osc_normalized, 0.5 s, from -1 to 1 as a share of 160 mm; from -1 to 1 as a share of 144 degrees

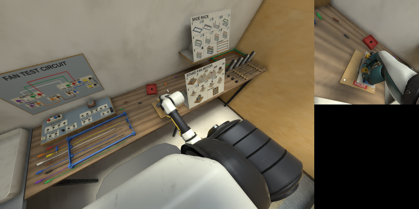R 421 -302 895, -1 0 -100, 99 -10 -1, 13, tips 14 33 123, 24 62 125, 6 61 125, -10 41 57, -21 40 53. Base. Head -29 55. Camera 53 -37 1553, 50 -28 -82, -49 -87 0

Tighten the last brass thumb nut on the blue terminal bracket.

[0.004, -0.004, 0.009, 0.001, 0.000, 0.056, 0.64, -0.015, -0.060, 0.016, 0.004, 0.043, 0.007, -0.001, 0.046, 0.014, 0.003, 0.003, 0.000, 0.000, 0.000, 0.000, 0.000, 0.000, 0.000, 0.000, 0.000]
